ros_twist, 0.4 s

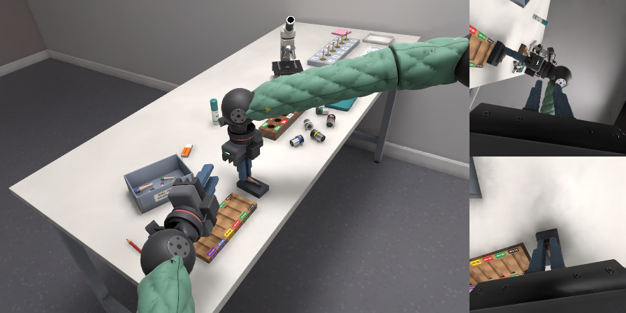R 1003 -63 39, 0 0 -100, 6 -100 0, 10. L 935 103 184, 49 -87 -2, 21 10 97, 22. Camera 497 421 641, 59 -53 -61, -71 -70 -8

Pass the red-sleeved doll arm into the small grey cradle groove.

right_twist: {linear: {x: -0.001, y: 0.001, z: -0.022}, angular: {x: 0.00, y: 0.00, z: 0.00}}
right_gripper: {position: 0.008}
left_twist: {linear: {x: 0.000, y: 0.000, z: 0.000}, angular: {x: 0.00, y: 0.00, z: 0.00}}
left_gripper: {position: 0.022}
